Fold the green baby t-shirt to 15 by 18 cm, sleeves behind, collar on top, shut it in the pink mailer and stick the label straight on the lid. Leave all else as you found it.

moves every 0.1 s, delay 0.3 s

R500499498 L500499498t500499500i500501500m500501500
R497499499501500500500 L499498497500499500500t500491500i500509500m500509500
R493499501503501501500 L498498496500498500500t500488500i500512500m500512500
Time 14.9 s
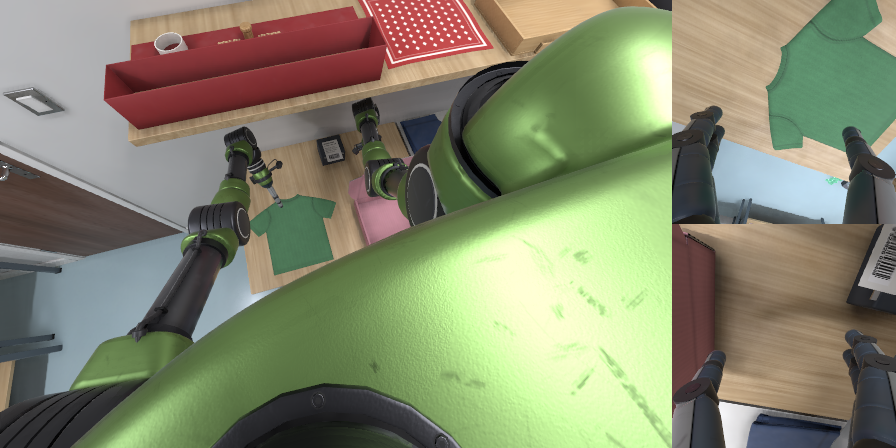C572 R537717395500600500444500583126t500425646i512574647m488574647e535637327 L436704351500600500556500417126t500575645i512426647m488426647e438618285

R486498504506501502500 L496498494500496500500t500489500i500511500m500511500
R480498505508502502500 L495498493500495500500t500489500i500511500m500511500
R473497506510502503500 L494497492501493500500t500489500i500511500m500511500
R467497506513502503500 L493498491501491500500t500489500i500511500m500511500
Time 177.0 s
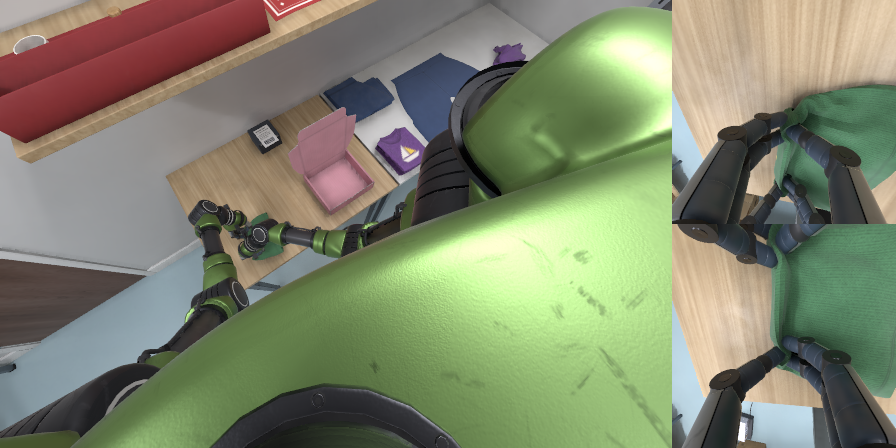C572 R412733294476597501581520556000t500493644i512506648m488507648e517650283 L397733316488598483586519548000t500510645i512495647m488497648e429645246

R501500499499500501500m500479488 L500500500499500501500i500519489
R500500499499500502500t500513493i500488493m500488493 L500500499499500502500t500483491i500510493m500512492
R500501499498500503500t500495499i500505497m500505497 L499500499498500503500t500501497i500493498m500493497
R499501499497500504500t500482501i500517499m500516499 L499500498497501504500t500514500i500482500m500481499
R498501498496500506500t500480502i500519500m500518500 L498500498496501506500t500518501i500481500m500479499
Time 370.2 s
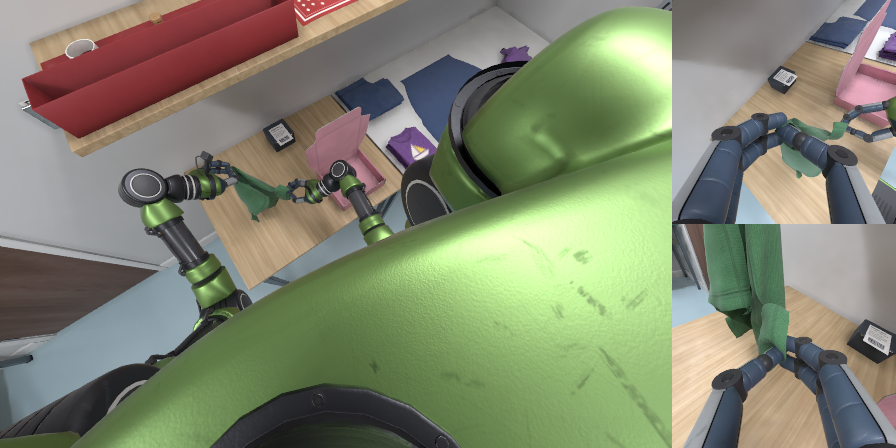C572 R456696347415545529518473595000t500493646i512503648m488501647e540652270 L418647337507564577591528469000t500502640i512495644m488494644e435649235

R507472498513501493500 L494500484505500509500
R505471496514501492500 L493501484503500509500
R503470495514501491500 L493503483502501509500
R503468494514501491500 L493504483501501509500
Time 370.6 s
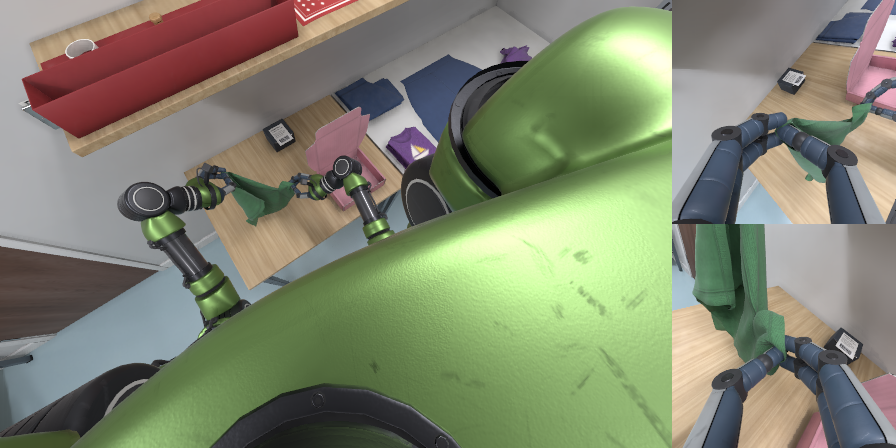C572 R460688348418545536517460590000t500493646i512503648m488500647e543652265 L416647333501559581587539470000t500502640i512495644m488494644e437650229

R502468494514501491500 L493507482501501509500
R502467494514500491500 L493508482500500509500
R501467494514500491500 L493509481500500508500
R501468494514501490500 L493509481501501508500
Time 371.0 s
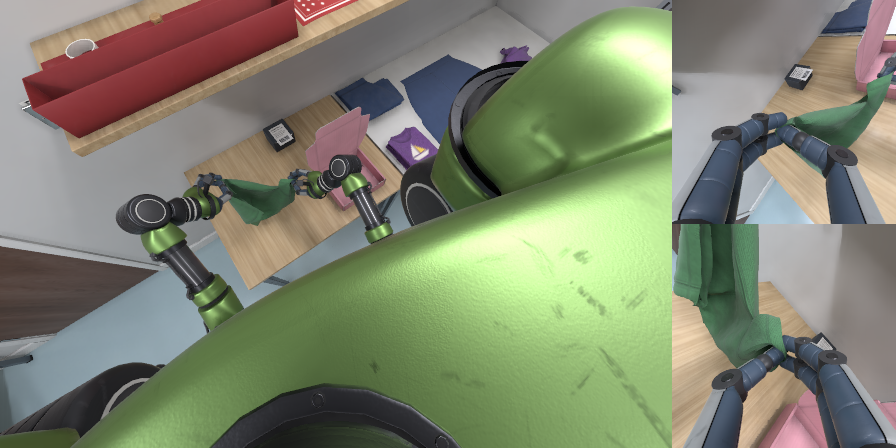C572 R462678347424547544513443581000t500493646i512503648m488500647e546651261 L413648328496556583582549471000t500502640i512495644m488494644e440651224

R500469494514501491500 L493510482501501509500
R499470495514501491500 L494510483501501509500
R498472495513501491500m500481489 L494509483500501509500
R497473495511501492500 L494510483499501508500
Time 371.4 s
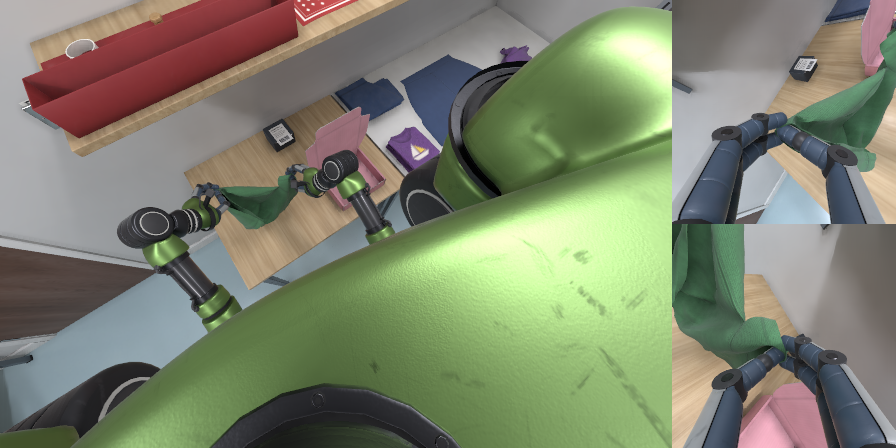C572 R462665346430547554504427569000t500493646i512503648m488500647e549650260 L410651321490555583576559471000t500502640i512495644m488494644e444652218

R496475494510501494500 L494510484499501507500
R495476493508500495500 L495510485499501507500
R493477493508500495500 L495510485498501507500
R492478492508501495500 L496511485498502507500
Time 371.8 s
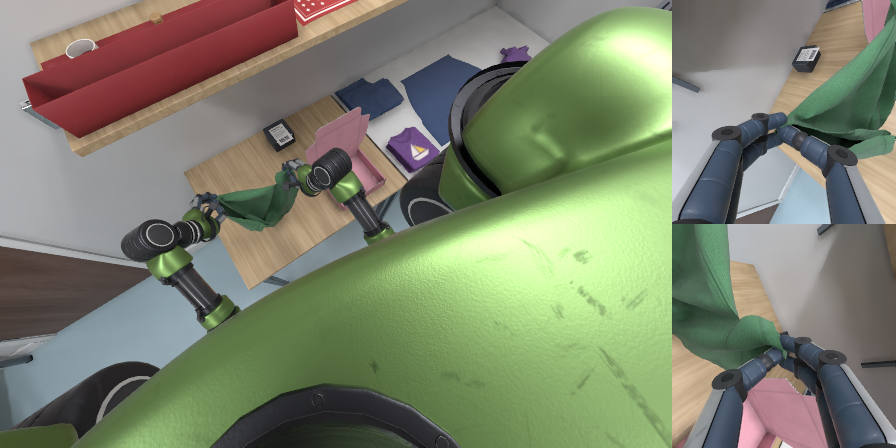C572 R461655344436545562497418557000t500493646i512503648m488500647e550651262 L407655315485553583569566470000t500501640i512495644m488494644e448652212

R490479491508501495500 L496511485498502507500
R489480491508501495500 L496512485498501507500
R488480491507501495500 L496512486498501506500
R489483491506500495500 L496512488498501506500
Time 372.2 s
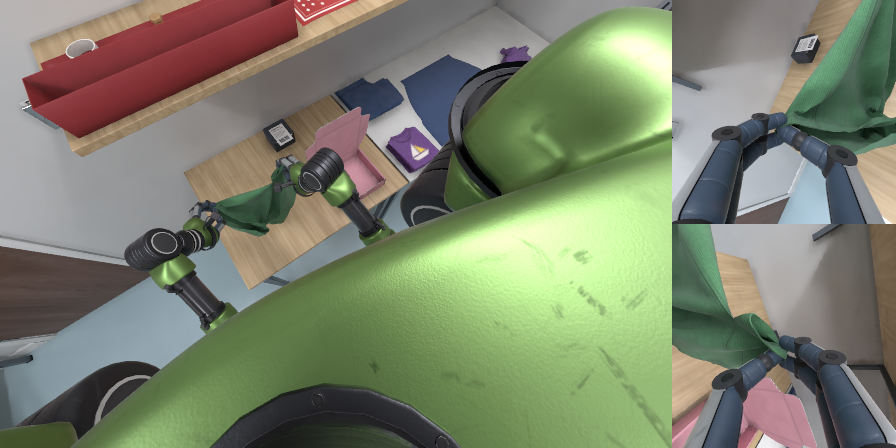C572 R459647342439543567492413548000t500493646i512503648m488500646e549651266 L405659310483554583562571467000t500501640i512495644m488494644e451652208

R490486492506500496500 L497510490498501505500
R492490494505500497500 L499508492499501504500
R494493496 L499505493499501503500
R497495497502500499500
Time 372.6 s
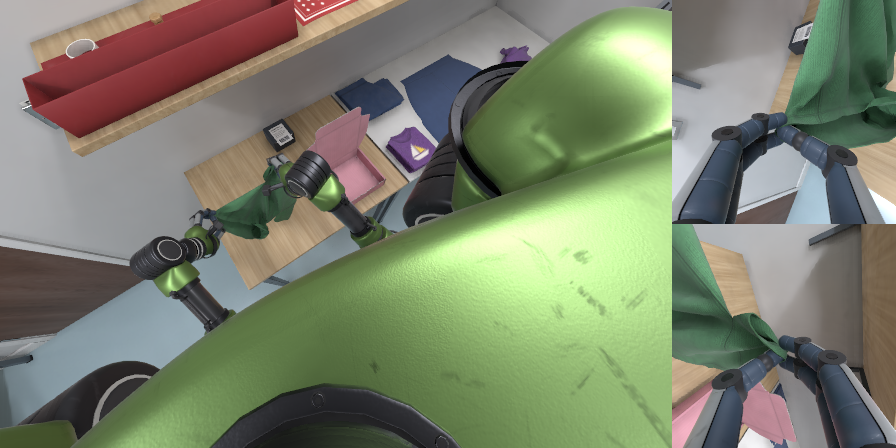C572 R455640339442541571487410541000t500493646i512503648m488500646e545652271 L403664306480554582556575464000t500501640i512495644m488494644e454652204

hold
hold
hold
hold
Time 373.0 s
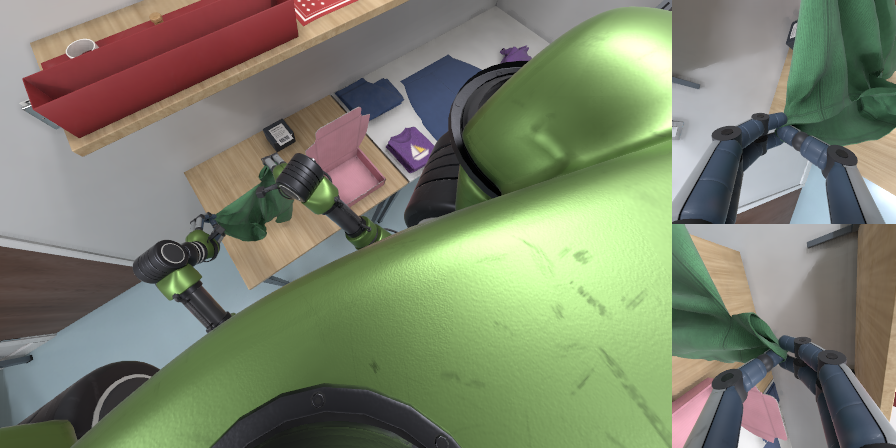C572 R452638338443539573485409537000t500493646i512503648m488500646e543652273 L403665304479554581553576463000t500501640i512495644m488494644e456651202

hold
hold
R502500499
hold
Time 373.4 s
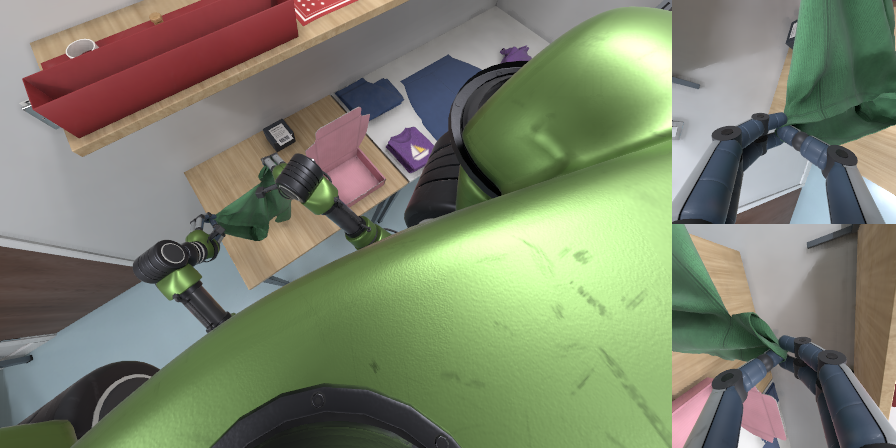C572 R452638338443539573484408537000t500493646i512503648m488500646e542652273 L403665304479555581553576463000t500501640i512495644m488494644e456651202

hold
hold
R501499499
hold
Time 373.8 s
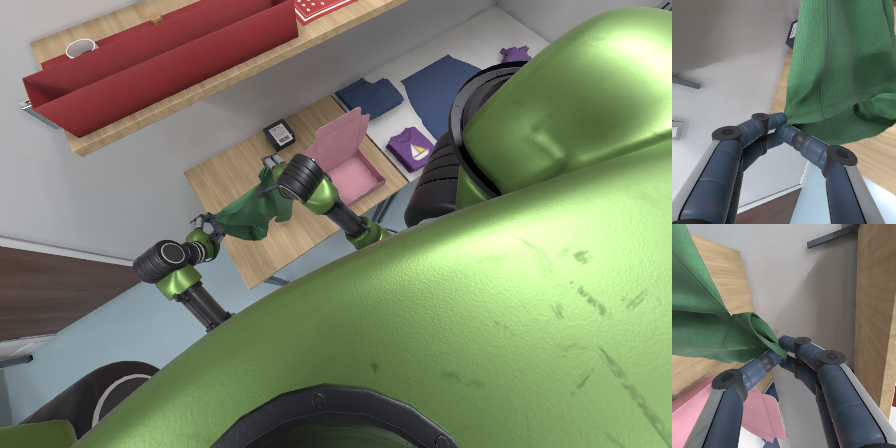C572 R453638338443539573484408537000t500493646i512503648m488500646e543652273 L403665304479555581553576463000t500501640i512495644m488494644e456651202

hold
hold
hold
hold
hold
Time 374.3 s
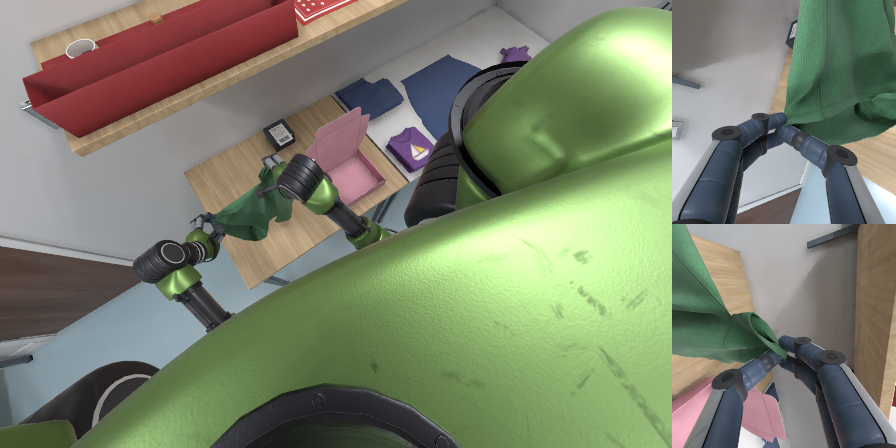C572 R453638338443539573484408537000t500493646i512503648m488500646e543652273 L403665304479555581553576463000t500501640i512495644m488494644e456651202

R502502497499500500500 L502503497
R503506495499500499500 L503506495
R505511493498500498500 L505511493499500500500
R506515492498500498500 L505514492
R505520492497500498500 L505519493498500500500
R504524494496500497500 L504523494498500499500
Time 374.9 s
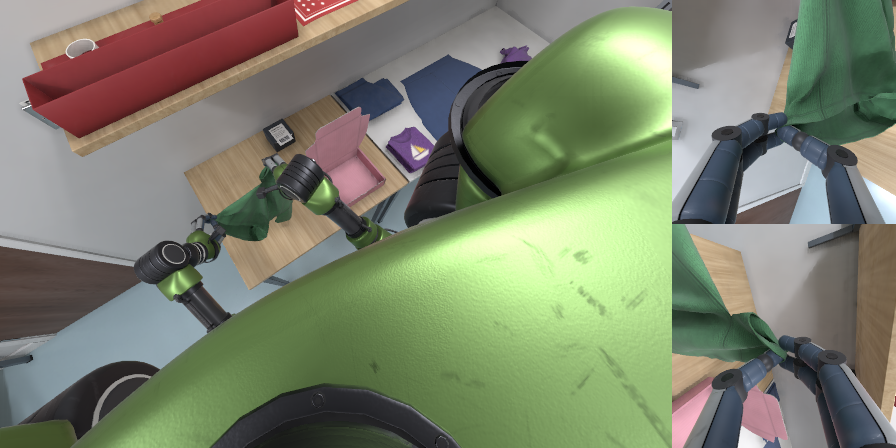C572 R453639338444540572484409538000t500493646i512503648m488500646e543652273 L403667303479555581553576463000t500501640i512495644m488494644e457651201

R501527498496500497500 L501526497497500498500
R499527502496500497500 L498527501498501497500
R495528507496500497500 L494527506498502497500
R492528510496500497500 L491528510498502496500
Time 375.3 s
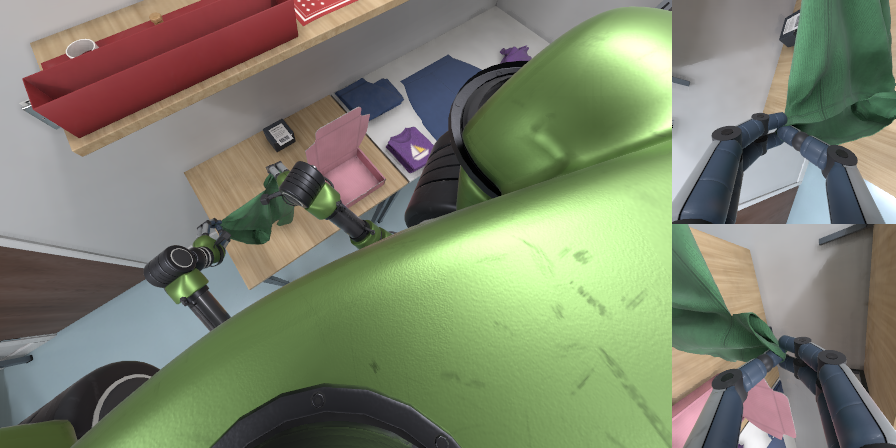C572 R454646335445544571482411541000t500493646i512503648m488500646e547652271 L404673301479556580554575461000t500501640i512495644m488494644e459651199

R490528513496500497500 L489528513498502496500
R489527514496500497500 L488527514498501496500
R489527515496500497500 L488526515498501497500
R488526515497500498500 L488525515498501497500
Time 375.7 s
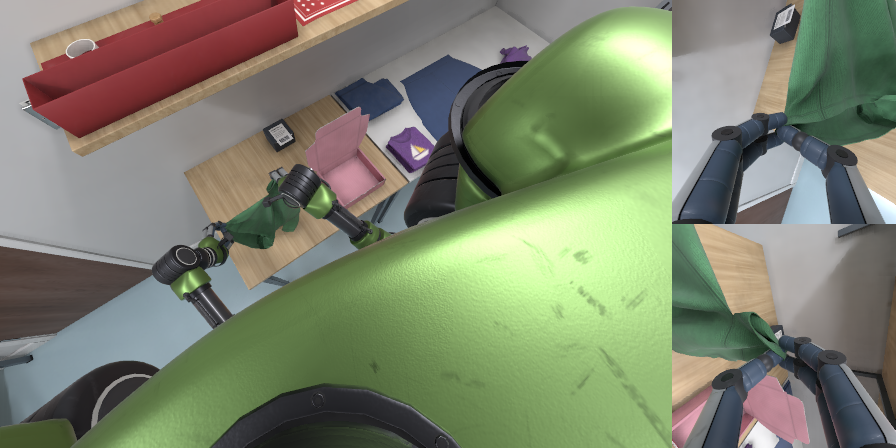C572 R453655337446549569479413545000t500493646i512503648m488500646e547652271 L403682302482559579555572459000t500501640i512495644m488494644e457651201

R489525516498500498500 L488524515499502497500
R488524516 L487524516499502497500
R487523518499500499500t500525485 L485524518499501498500
R487523519 L485523519499501498500
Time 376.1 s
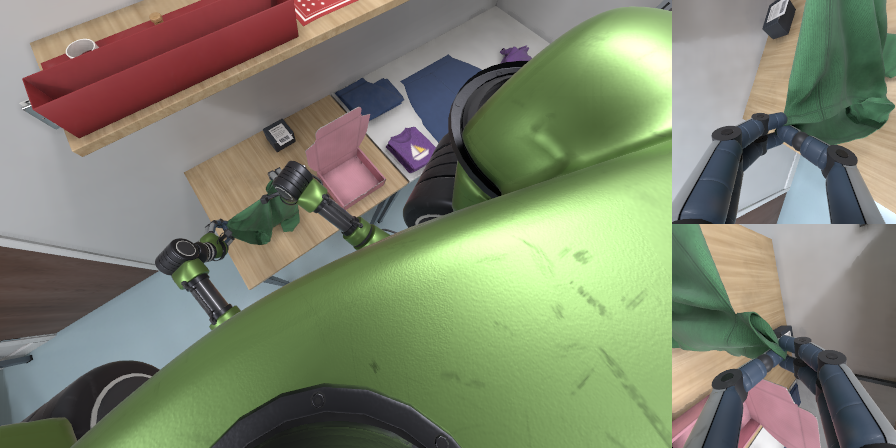C572 R449666343449554566475417549000t500493645i512503648m488500646e542652273 L398693308487562578558568456000t500501640i512495644m488494644e452652208

R486523520499500500500 L484522520499501498500
R486523521499500500500 L484521520499501497500
R485523521499500499500 L484520520
R485523522 L485519520499500498500
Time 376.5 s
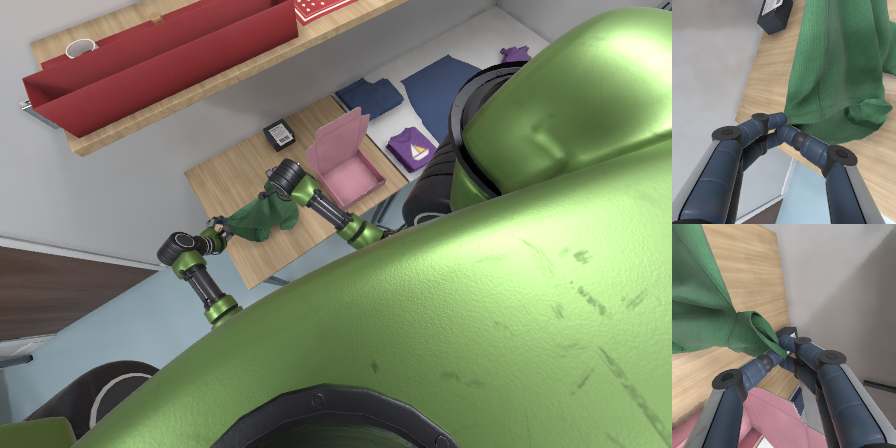C572 R444675349449556566474418551000t500493645i512503648m488500646e537652276 L393702315490563577560566454000t500501640i512495644m488494644e445652215

R484523522 L485519520
R484523523 L485518520499500500500
R483523524 L485518520499500501500
R483523525 L485517520500500502500
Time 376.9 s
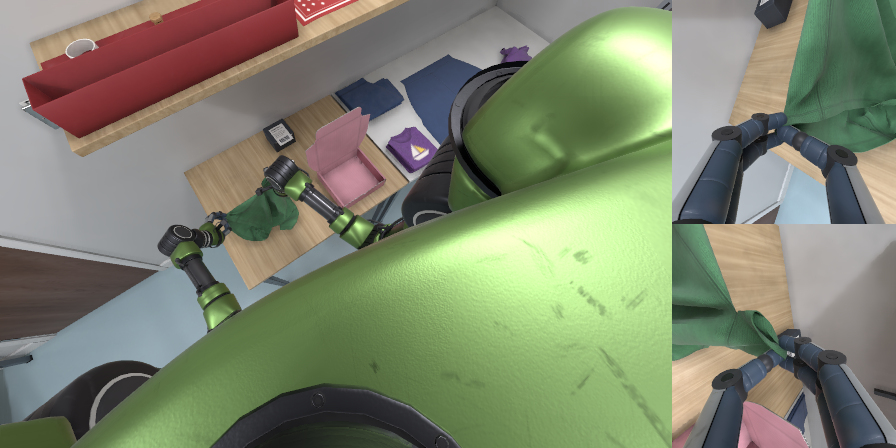C572 R438684357450557565473418551000t500493645i512503648m488500646e531652280 L387710322493564577561563453000t500501640i512495644m488494644e438651224

R483523526 L485516520
R482523526 L485515519500499501500
R483520523 L487513518499499501500
R486517520 L489511515
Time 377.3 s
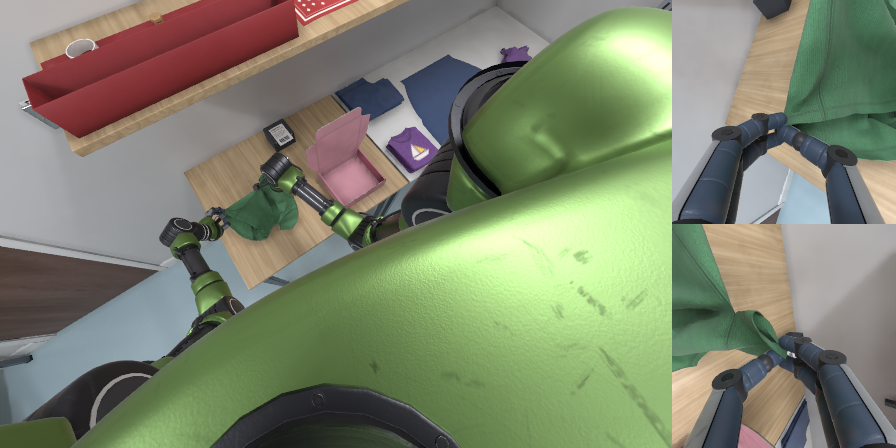C572 R432693366450557565473418551000t500493645i512503648m488500646e524650286 L382717330493564576561563452000t500501640i512495644m488494644e430648232

R490513516 L492507512
R493509512 L494505508500500501500
R496504506
L499500501
